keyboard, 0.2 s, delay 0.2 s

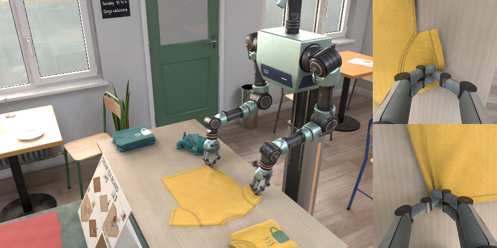R 99 1018 1593, -4 97 -25, -91 -13 -39, 0, tips 0 0 139, 12 1 142, -12 2 143. L 308 1019 1348, -15 99 8, 90 10 43, 0, tips 0 4 141, 12 -6 144, -12 -8 144. Base. Camera 1035, -2 43 90, 100 4 0

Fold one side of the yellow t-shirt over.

-
